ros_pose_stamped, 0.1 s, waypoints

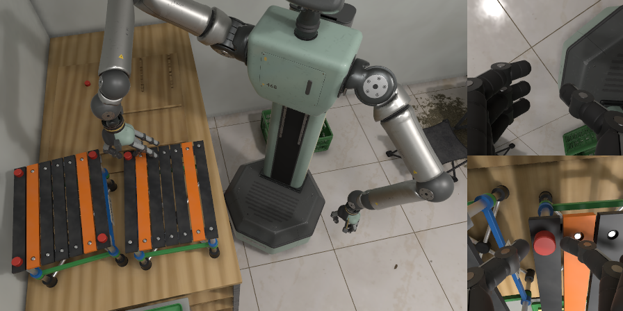R 504 -387 1078, 0 -1 -100, -59 81 -1, 31, tips 0 -26 144, 23 95 136, 0 23 146, -23 88 140. L 154 355 534, 0 0 -100, 0 -100 0, 30, tips 0 25 145, 23 -23 146, 0 -23 146, -23 -23 146. Base. Camera 919 194 2050, -48 -24 -84, -44 90 0
right_pose: {position: {x: 0.5045, y: -0.3866, z: 1.0779}, orientation: {x: -0.311, y: 0.950, z: -0.003, w: 0.000}}
right_gripper: {position: 0.0312}
right_thumb: {thumb_x: 0.0000, thumb_y: -0.0256, thumb_z: 0.1440}
right_index: {index_x: 0.0230, index_y: 0.0945, index_z: 0.1361}
right_middle: {middle_x: 0.0000, middle_y: 0.0233, middle_z: 0.1461}
right_ring: {ring_x: -0.0230, ring_y: 0.0876, ring_z: 0.1403}
left_pose: {position: {x: 0.1541, y: 0.3545, z: 0.5341}, orientation: {x: 1.000, y: 0.000, z: 0.002, w: 0.001}}
left_gripper: {position: 0.0301}
left_thumb: {thumb_x: 0.0000, thumb_y: 0.0247, thumb_z: 0.1448}
left_index: {index_x: 0.0230, index_y: -0.0231, index_z: 0.1463}
left_middle: {middle_x: 0.0000, middle_y: -0.0231, middle_z: 0.1463}
left_ring: {ring_x: -0.0230, ring_y: -0.0231, ring_z: 0.1463}
base: {forward: 0.0000, left: 0.0000, turn_left: 0.000}

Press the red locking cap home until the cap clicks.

right_pose: {position: {x: 0.5048, y: -0.3870, z: 1.0911}, orientation: {x: -0.315, y: 0.949, z: -0.004, w: 0.000}}
right_gripper: {position: 0.0339}
right_thumb: {thumb_x: 0.0000, thumb_y: -0.0264, thumb_z: 0.1448}
right_index: {index_x: 0.0230, index_y: 0.0996, index_z: 0.1321}
right_middle: {middle_x: 0.0000, middle_y: 0.0251, middle_z: 0.1470}
right_ring: {ring_x: -0.0230, ring_y: 0.1006, ring_z: 0.1313}
left_pose: {position: {x: 0.1539, y: 0.3540, z: 0.5345}, orientation: {x: 1.000, y: 0.000, z: 0.000, w: 0.000}}
left_gripper: {position: 0.0300}
left_thumb: {thumb_x: 0.0000, thumb_y: 0.0244, thumb_z: 0.1442}
left_index: {index_x: 0.0230, index_y: -0.0232, index_z: 0.1462}
left_middle: {middle_x: 0.0000, middle_y: -0.0232, middle_z: 0.1462}
left_ring: {ring_x: -0.0230, ring_y: -0.0232, ring_z: 0.1462}
base: {forward: 0.0000, left: 0.0002, turn_left: 0.000}
